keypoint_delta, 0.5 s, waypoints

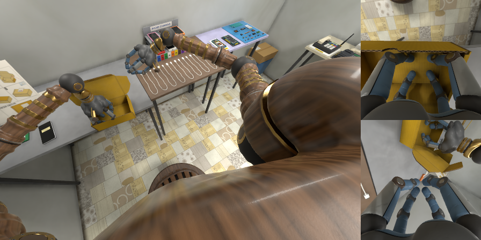R -297 483 616, -83 51 -25, -56 -81 20, 16, tips 0 -18 179, 19 0 179, 0 17 179, -17 0 179. L -462 656 385, 0 100 0, -34 0 -94, 52, tips 0 36 179, 36 -1 179, -1 -36 179, -35 1 179. Base. Head -26 61. Camera 1497, 0 87 48, 100 0 0

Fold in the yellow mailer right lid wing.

R483524520531515471541549472t500506498i491500496m500492497r507500497 L499513498498500494503499508t500503501i504500502m503496502r495499502 B500500500
